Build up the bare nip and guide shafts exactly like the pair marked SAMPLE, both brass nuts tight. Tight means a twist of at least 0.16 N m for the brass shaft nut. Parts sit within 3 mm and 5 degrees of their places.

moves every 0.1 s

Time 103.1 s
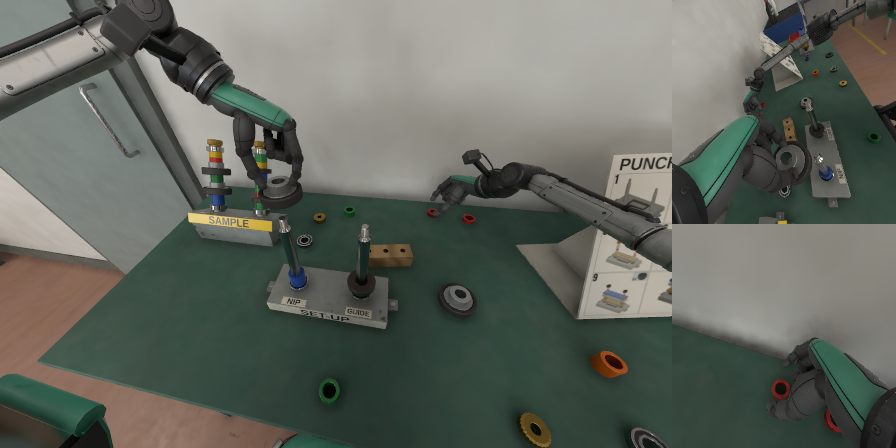C543 R569602376451587509519500598036t515512625i515582626m507543574r490540566l478539560e598551264 L476546323504598479401500484019t515477624i516431625m507455563r490457556l478458551e389523279 E513533

Rt500504500i500496500 L505503471
L503507480500500500500
L502511489
Rt500508499i501491499m500500498r500500499l501500499 L501514496e497502495
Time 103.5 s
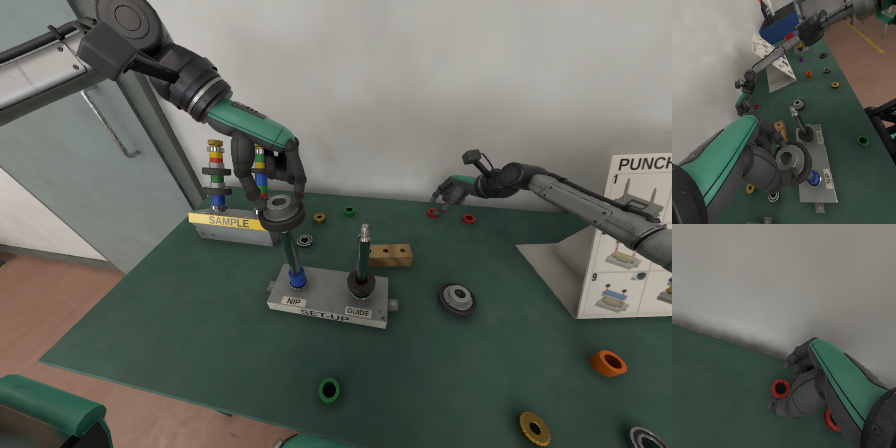C543 R569602376451587509519500598030t515515625i515578626m507543574r490540566l478539560e598551264 L477549314503598480401500484019t515477624i516431625m507455563r490457556l478458551e386524276 E513533

Rt500501500i500498500m499500500r500500501l501500500 L500516499e498501497
Ri500502500r500500501 L500515500
Rm500500501 L500513500499500500500
Ri500502500 L500512501493500499500
